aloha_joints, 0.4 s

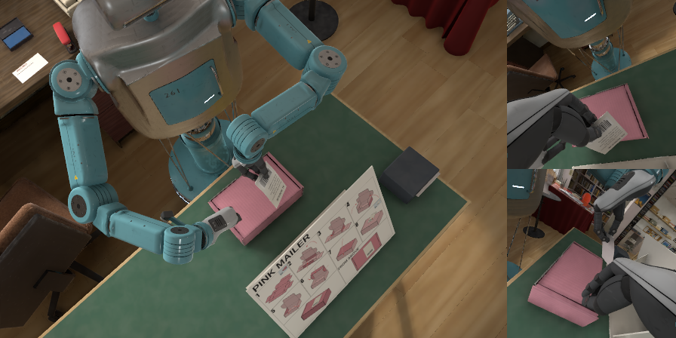R joints 65 27 -49 80 91 -85 -46, 502 -94 926, -14 5 -99, 0 100 5, 0, tips 14 41 123, 21 51 125, 4 49 124. L joints 89 16 -73 97 85 -100 -65, 463 50 998, 48 28 -83, 65 52 55, 0, tips 15 -40 124, 21 -51 125, 4 -50 124. Torso joints 289. Base. Camera 809 -87 1949, -36 12 -92, 51 86 -9
[1.556, 0.278, -1.275, 1.685, 1.478, -1.749, -1.136, 0.00, 0.015, -0.040, 0.124, 0.021, -0.051, 0.125, 0.004, -0.050, 0.124, 1.137, 0.464, -0.861, 1.394, 1.593, -1.485, -0.810, 0.00, 0.014, 0.041, 0.123, 0.021, 0.051, 0.125, 0.004, 0.049, 0.124, 0.289, 0.000, 0.000, 0.000]

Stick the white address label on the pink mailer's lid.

[1.602, 0.127, -1.418, 1.528, 1.524, -1.709, -1.558, 0.00, 0.015, -0.049, 0.121, 0.020, -0.046, 0.123, 0.004, -0.047, 0.122, 1.139, 0.464, -0.861, 1.396, 1.592, -1.485, -0.808, 0.00, 0.015, 0.043, 0.123, 0.021, 0.048, 0.124, 0.004, 0.049, 0.124, 0.288, 0.000, 0.000, 0.000]
